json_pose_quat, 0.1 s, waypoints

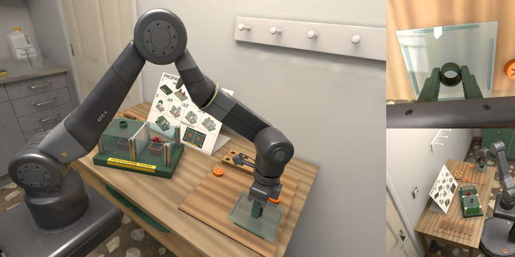R 404 -466 69, 0 0 -100, 100 7 0, 31. Base. Camera -89 -568 600, 71 50 -50, 60 -80 4
{"arm": {"position": [0.404, -0.466, 0.069], "rotation": [0.000, 0.682, 0.732, -0.001], "gripper": 0.031}, "base": [0.000, 0.000, 0.000]}

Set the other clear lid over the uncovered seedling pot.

{"arm": {"position": [0.405, -0.461, 0.113], "rotation": [0.001, 0.680, 0.733, -0.001], "gripper": 0.021}}
